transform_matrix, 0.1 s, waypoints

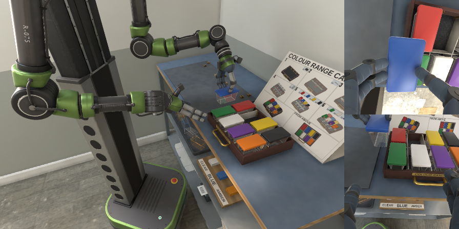R 333 51 127, 67 48 -56, 65 -74 14, 126, tips 0 -75 145, 12 74 147, -12 74 147. L 441 222 151, 9 -10 -99, 64 -76 13, 42, tips 0 30 145, 12 -29 146, -12 -29 146. Base. Camera 513 -628 643, -31 73 -60, 94 33 -9
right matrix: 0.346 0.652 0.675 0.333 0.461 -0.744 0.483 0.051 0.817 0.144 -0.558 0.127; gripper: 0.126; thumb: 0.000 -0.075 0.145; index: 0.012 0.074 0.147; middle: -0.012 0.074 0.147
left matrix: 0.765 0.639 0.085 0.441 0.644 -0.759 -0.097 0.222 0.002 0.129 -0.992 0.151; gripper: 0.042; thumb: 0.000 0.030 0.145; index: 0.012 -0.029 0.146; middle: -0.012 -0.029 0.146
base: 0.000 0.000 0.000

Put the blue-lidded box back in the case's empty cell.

right matrix: 0.346 0.650 0.676 0.334 0.460 -0.746 0.482 0.051 0.818 0.144 -0.557 0.127
left matrix: 0.735 0.673 0.081 0.492 0.678 -0.729 -0.092 0.196 -0.003 0.122 -0.993 0.151; gripper: 0.027; thumb: 0.000 0.019 0.142; index: 0.012 -0.020 0.145; middle: -0.012 -0.021 0.144
